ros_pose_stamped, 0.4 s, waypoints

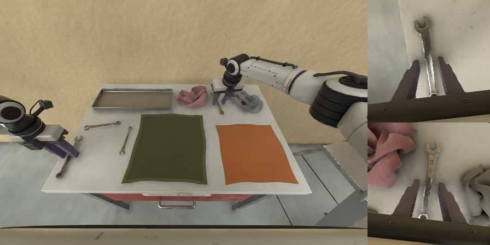R 684 -182 815, 27 4 -96, 15 -99 0, 40. L 390 456 812, 0 0 -100, 3 -100 0, 39. Base. Head 0 52. Camera 145 0 1329, 62 0 -79, 0 -100 0
right_pose: {position: {x: 0.6838, y: -0.1819, z: 0.8149}, orientation: {x: -0.987, y: -0.076, z: -0.140, w: 0.011}}
right_gripper: {position: 0.0405}
left_pose: {position: {x: 0.3896, y: 0.4558, z: 0.8123}, orientation: {x: -1.000, y: -0.016, z: -0.002, w: 0.000}}
left_gripper: {position: 0.0392}
base: {forward: 0.0000, left: 0.0000, turn_left: 0.000}
head: {pan: 0.002, tilt: 0.907}

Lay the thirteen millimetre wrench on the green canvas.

right_pose: {position: {x: 0.6838, y: -0.1820, z: 0.8159}, orientation: {x: -0.987, y: -0.076, z: -0.139, w: 0.013}}
right_gripper: {position: 0.0325}
left_pose: {position: {x: 0.3897, y: 0.4558, z: 0.8131}, orientation: {x: -1.000, y: -0.016, z: -0.002, w: 0.000}}
left_gripper: {position: 0.0312}
base: {forward: -0.0002, left: 0.0000, turn_left: 0.000}
head: {pan: 0.002, tilt: 0.908}
